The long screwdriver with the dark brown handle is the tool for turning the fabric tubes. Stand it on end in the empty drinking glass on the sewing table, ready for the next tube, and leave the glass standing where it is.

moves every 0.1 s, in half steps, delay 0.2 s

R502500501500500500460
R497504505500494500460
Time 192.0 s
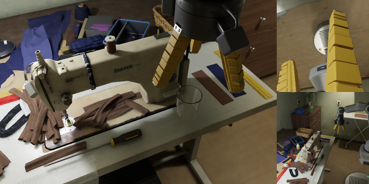C545 R521573326500600500592500540101e551501269

R490510508500482500460
R479520515500468500500
R468530520500456500460
R459542524500446500460
R454552527500438500465
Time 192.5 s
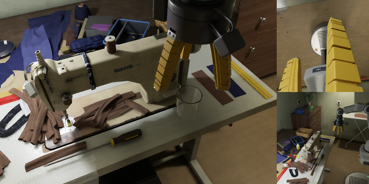C545 R517576328500600500584500555083e550502271

R453562529500434500500
R452570531502434501500
R449580531502434501500
R446586532502434501500
R445594534500436500500
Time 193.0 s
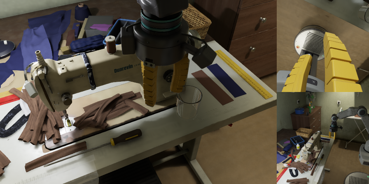C545 R503595336500600500534500594045e538512284

R442602534502436501500
R442608534502438501500
R442610534502442501500
R444612535502446501500
R445612534502450501500
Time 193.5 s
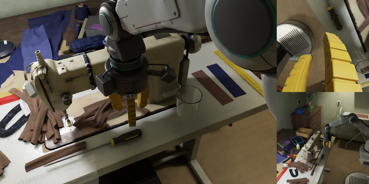C545 R487622345501600499477501597045e523532298

R447604530502460501500
R454590527502474501500
R464570522502486501500
R475548517
R486526510
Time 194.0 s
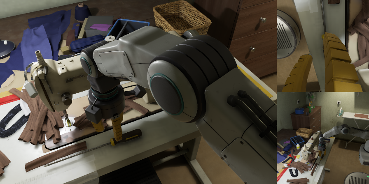C545 R475646352501600499449501586045e514556305

hold
R502500501502500501500
hold
hold
R500508500500496500500
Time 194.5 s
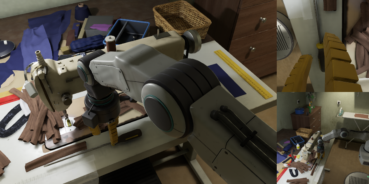C545 R472652353500600500448500585045e512566306

R501524498500490500500
R501540498500490500500
R501546498502492501500
R501544498
R503534499500498500460
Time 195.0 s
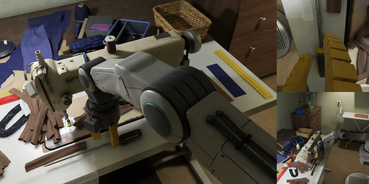C545 R472659353500600500442500582045e511571307

R502522501500500500460
R502514501500500500460
R502508501
R502502501500500500460
hold
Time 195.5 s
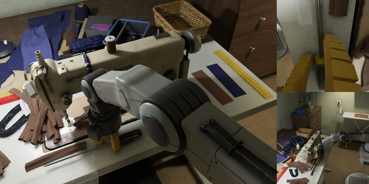C545 R472665353500600500442500581038e511576307

hold
hold
R503486499
R504470500503500502500
R510448504509502508500
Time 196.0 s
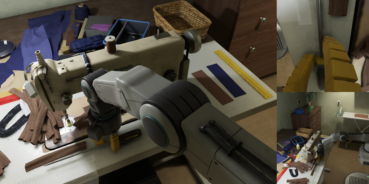C545 R472665353500600500442500581032e511577307

R516432505514504511500
R525424509521506516500
R533422512525506521500
R541422514528510523500
R550422518532514525500
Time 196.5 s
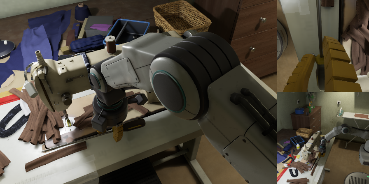C545 R476648355488598515446481582032e517548304

R557426522533518526500
R560432524532522528500
R559440526531526529500
R559446531530528531500
R558452532527530532500
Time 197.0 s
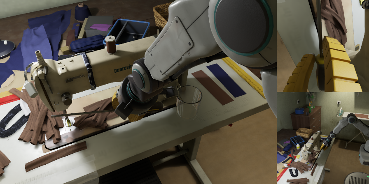C545 R490629361471584546470446579032e530526297

R558458532523532531500
R555464533522532533500
R554468535519532533500
R552474533518532535500
R549478534514532537500
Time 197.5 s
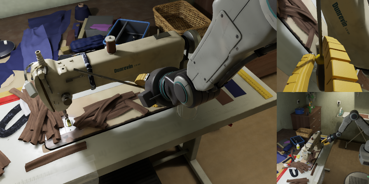C545 R504618369466561571511428568032e538522298

R548482536513530539500
R549484538513530539500
R549488538512528541500
R548492540510526540500
R547496542508524539500
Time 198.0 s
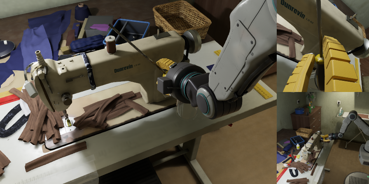C545 R516614378469540586554433551032e543527304

R541500540507520533500
R535502534506516528500
R528502527505512522500
R519502519503508514500
R511502509
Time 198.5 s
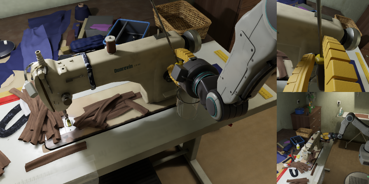C545 R525614388474527593579450536032e546534311

hold
hold
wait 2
R504522498
R505546496501500503500
R506566494501502503500
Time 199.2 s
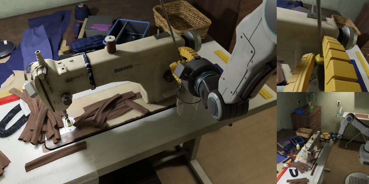C545 R526614389475526593580452535032e547536312

R506570494
R507568493
R506558494
R505544496
R504532498
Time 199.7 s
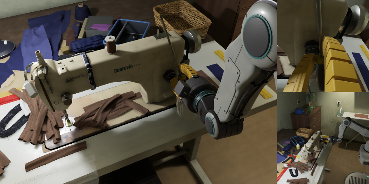C545 R527631388476525594581452534032e545552320

R504522498
R504514498
R501506498
hold
hold
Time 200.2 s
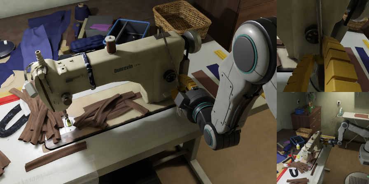C545 R528639387476526594581452534032e545557321

R503500499500500500510
R503500499500500500508
hold
hold
hold
R500500500
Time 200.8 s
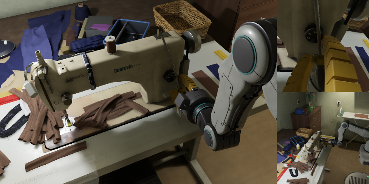C545 R528639387476526594581452534040e545557321

R502496497500500500520
R503492488
R506486475
R509482463
R513478449
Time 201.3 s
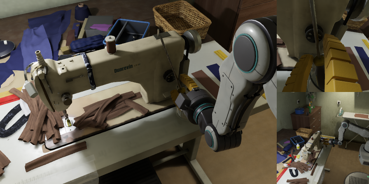C545 R529637385476526594581452534040e545555321

R517476437
R519478434
R516480439
R512484451
R510488466
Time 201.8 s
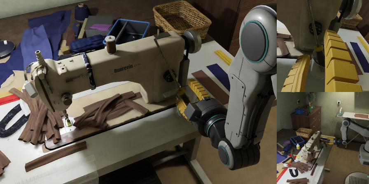C545 R533631369476526594581452534061e546549319

R506494480
R504498490
hold
hold
hold
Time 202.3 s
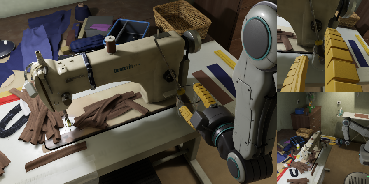C545 R534629364476526594581452534061e546549318

hold
hold
R502500501
hold
hold
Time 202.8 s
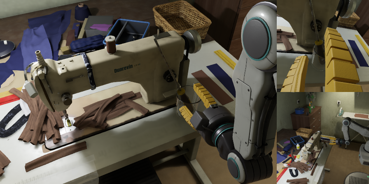C545 R534630364476526594581452534061e546549318

hold
hold
hold
hold
hold
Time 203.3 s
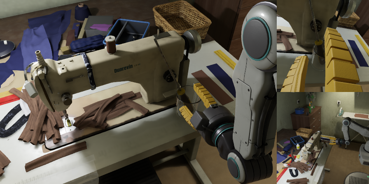C545 R534630364476526594581452534061e546549318

done
